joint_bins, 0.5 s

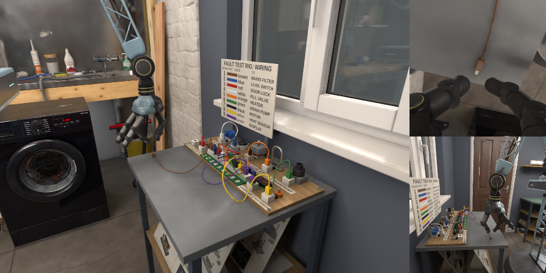R joints -40 49 -18 118 -137 -19 -27, 564 235 84, 1 -1 -100, -97 -24 -1, 20, tips 0 -23 176, 30 125 157, 0 20 178, -30 124 157. Torso joints 649. Base. Camera 354 -707 447, 40 84 -36, 90 -44 -2

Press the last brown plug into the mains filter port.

129 132 133 129 131 134 125 33 128 128 128 128 128 128 128 128 128 128 128 128 128 128 128 128
